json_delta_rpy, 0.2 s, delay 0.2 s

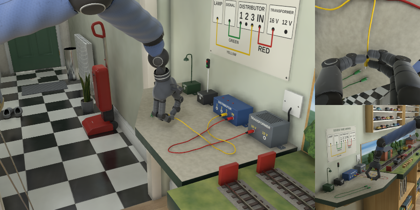R 839 -85 41, 20 12 -97, -82 -53 -23, 2, tips 0 -14 159, 15 9 160, -15 11 161. Base. Camera 561 -1211 577, 18 91 -38, 98 -21 -2

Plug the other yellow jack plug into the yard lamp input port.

{"arm": {"position": {"x": 8.3, "y": 32.1, "z": 26.4}, "rotation": {"roll": 3.1, "pitch": -1.6, "yaw": -10.2}, "grip": 0.00, "thumb": {"thumb_x": 0.0, "thumb_y": 1.1, "thumb_z": -1.2}, "index": {"index_x": 0.0, "index_y": -1.3, "index_z": -0.5}, "middle": {"middle_x": 0.0, "middle_y": -0.9, "middle_z": -1.0}}}
